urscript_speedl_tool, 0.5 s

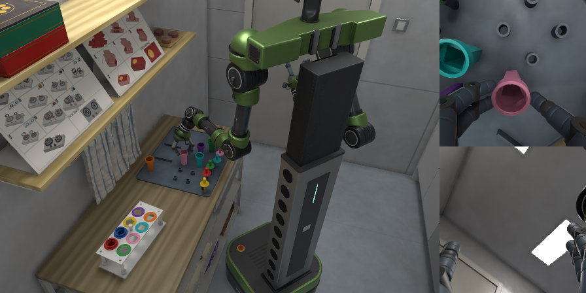R 377 771 1624, -9 -98 17, 49 -20 -85, 126, tips 0 -75 146, 12 74 147, -12 74 147. L -184 1249 1489, 0 100 0, -94 0 -35, 39, tips 0 28 145, 12 -28 147, -12 -29 147. Base. Camera 2122, 1 63 78, 100 -1 0

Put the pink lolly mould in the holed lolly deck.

speedl(in_tool([0.000, 0.000, 0.000, 0.00, 0.00, 0.00]), a=5) # right
rq_move(0) # right
set_thumb([0.000, 0.000, 0.000]) # right
set_index([0.000, 0.000, 0.000]) # right
set_middle([0.000, 0.000, 0.000]) # right
speedl(in_tool([0.116, 0.087, -0.114, 0.00, -0.01, -0.14]), a=5) # left
rq_move(206) # left
set_thumb([0.000, 0.000, 0.000]) # left
set_index([0.000, 0.000, 0.000]) # left
set_middle([0.000, 0.000, 0.000]) # left
set_base([0.000, 0.000, 0.000])
